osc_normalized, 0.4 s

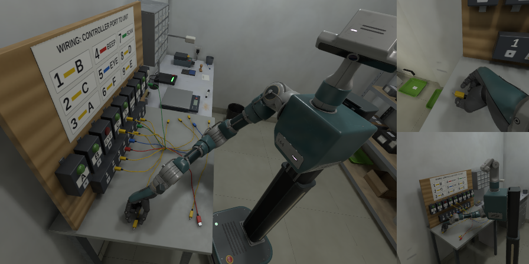R 636 -12 805, 23 56 -80, 93 -38 0, 15, tips 15 26 125, 15 68 126, 7 43 74, -10 40 66, -21 39 60. Base. Camera 610 337 1562, -32 -69 -65, -94 30 15

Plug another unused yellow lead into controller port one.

[0.001, -0.002, -0.042, 0.000, 0.000, 0.000, 0.68, 0.000, 0.000, 0.000, 0.000, 0.000, 0.000, 0.000, 0.000, 0.000, 0.000, 0.000, 0.000, 0.000, 0.000, 0.000, 0.000, 0.000, 0.000]
